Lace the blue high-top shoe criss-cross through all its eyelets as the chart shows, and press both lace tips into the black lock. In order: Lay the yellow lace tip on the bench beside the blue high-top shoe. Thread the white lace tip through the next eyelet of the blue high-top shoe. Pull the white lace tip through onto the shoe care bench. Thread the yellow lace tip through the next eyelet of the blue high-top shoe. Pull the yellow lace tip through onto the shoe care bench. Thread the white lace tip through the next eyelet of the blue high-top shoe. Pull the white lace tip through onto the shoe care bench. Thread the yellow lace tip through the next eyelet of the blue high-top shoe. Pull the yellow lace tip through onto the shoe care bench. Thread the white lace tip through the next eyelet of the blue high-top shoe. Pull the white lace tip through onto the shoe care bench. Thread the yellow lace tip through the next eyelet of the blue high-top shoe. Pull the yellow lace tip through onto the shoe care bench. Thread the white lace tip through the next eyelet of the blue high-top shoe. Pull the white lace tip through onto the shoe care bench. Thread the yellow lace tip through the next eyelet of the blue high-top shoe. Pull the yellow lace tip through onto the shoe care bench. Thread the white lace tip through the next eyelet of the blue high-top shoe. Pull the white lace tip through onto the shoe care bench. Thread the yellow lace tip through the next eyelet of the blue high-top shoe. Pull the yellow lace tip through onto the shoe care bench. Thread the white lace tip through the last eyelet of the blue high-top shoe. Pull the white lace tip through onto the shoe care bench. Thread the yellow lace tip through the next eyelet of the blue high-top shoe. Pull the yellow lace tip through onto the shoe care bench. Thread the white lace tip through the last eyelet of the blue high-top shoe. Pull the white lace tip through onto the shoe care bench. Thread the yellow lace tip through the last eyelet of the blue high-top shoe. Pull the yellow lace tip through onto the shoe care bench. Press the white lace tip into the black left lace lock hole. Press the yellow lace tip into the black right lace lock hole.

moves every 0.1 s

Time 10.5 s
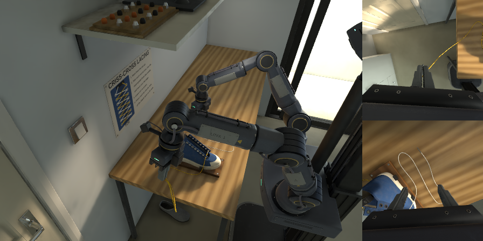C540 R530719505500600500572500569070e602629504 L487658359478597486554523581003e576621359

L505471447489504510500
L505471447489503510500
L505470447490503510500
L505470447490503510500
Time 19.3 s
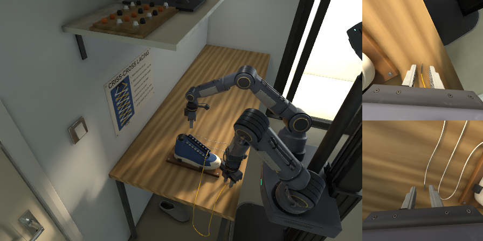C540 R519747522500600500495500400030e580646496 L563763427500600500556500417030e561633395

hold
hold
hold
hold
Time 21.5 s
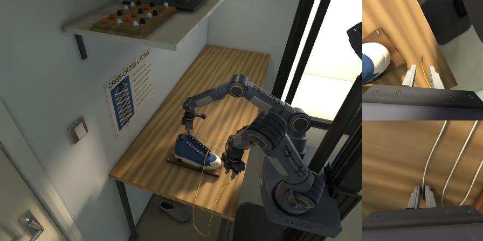C540 R516764521500600500495500400006e574658496 L563746427500600500556500417030e568624380

hold
R501499499500500500497
hold
hold
hold
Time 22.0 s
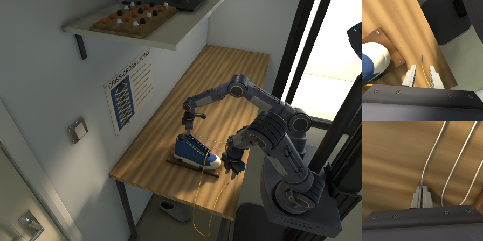C540 R516764521500600500495500400003e574658496 L563746427500600500556500417030e568624380

R501493500 L495498499500498500500
R501486500500500500504 L488496498500496500500
R502476498501499500500 L477494497500492500500
R505471494501496501500e511479498 L467491496500489500500
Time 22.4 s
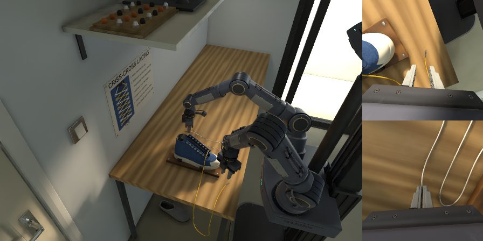C540 R516757521500600500496500400003e575655495 L557744427501600500562499422030e567625378

R509470489502492502500 L458489495500486500500
R513473486503488502500 L451487494500484501500
R515479482504484502500 L450488494500483501500
R517484480505483502500 L453488496502484500512
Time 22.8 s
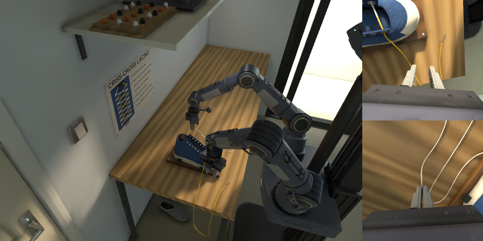C540 R521748515496600505514505401003e582643492 L537739425501600500578500438030e564627374

R518486478505482503500 L462490499505487500500
R519486477505481503500 L471493501508491500500
R520486477505481503500 L483496504512496501500
R519486477505481503500 L491498507516500501500
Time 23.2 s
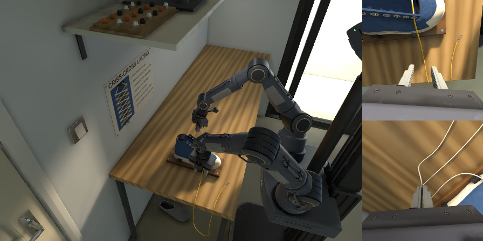C540 R528742505490599510539514409003e590632487 L526737426500599513584507447042e562629369

R519486477504481503500 L497499508518502501500
R519486477504481503500 L499500509519502501500
R518486477505481503500 L501500509519502501500
R518486477505481503500 L501500510519502501500
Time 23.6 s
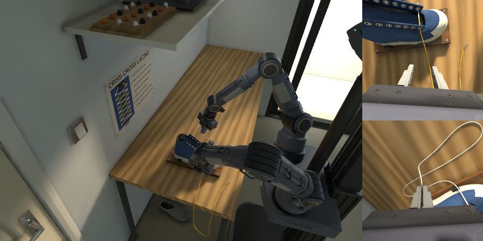C540 R535737496482597513562522424003e599624483 L525737430500592539583522448042e560633358

R519486477505481503500 L501499509519503501500
R519487478505481503500 L500498509519503501500
R519486477505481503500 L500498509519502501500
R518486476505481503500 L500498509519502501500
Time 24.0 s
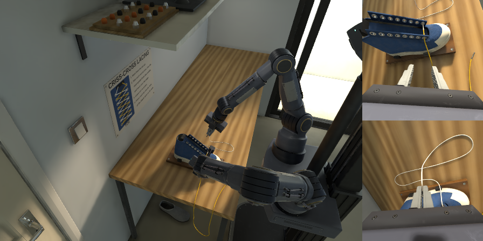C540 R543731486474596514578529445003e609617479 L525737433501579561581536453042e557642344

R516488476504483503500e521490497 L501498508519503500500
R512491475504484503500e516492496 L501498508520503500500
R504496473503488502500 L500497508519502501500
R496501472502492501500 L500498508518502501500
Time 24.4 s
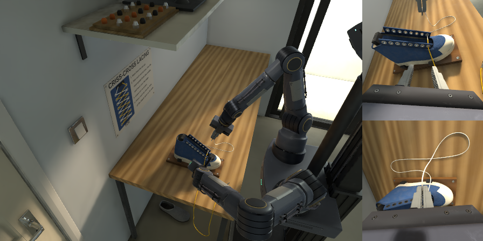C540 R546728476468594513587535464003e616614476 L525736436503560580579548461042e553661329

R488507470 L501499509517502501500
R483510469500498501500 L503501511515502501500
R483511473 L504503512511501501500
R487509480 L505506512507501500500
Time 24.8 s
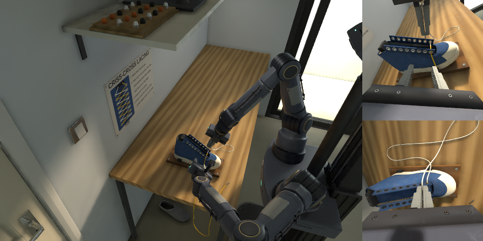C540 R539732464467593513587536466003e609617467 L526737441505544590577555469042e552680322

R491506487 L505506511504500500500
R495503493 L504505508
L503502505
hold
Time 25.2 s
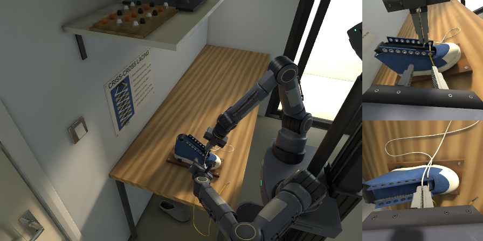C540 R537734461467593513587536466003e606619464 L527739443505541591577556470042e551685323

hold
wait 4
R501500502 L501499501
hold
hold
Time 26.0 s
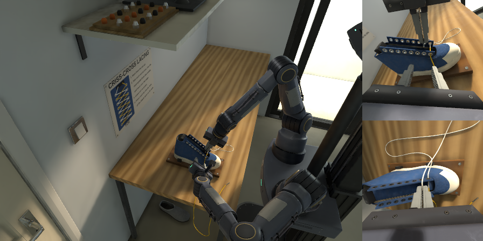C540 R537734462467593513587536466003e606619464 L527739444505542591577556470042e551685323

R502499500
L502499501500500500494
R501500500
R500502501
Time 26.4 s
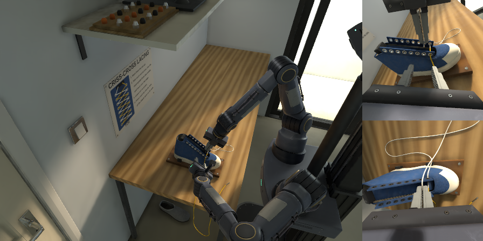C540 R537734461467593513587536466003e606619464 L527739444505542591578556470036e551685323

R499504502
R498506502 L501500500500500500494
R497507502
R498507502 L501499500500500500494
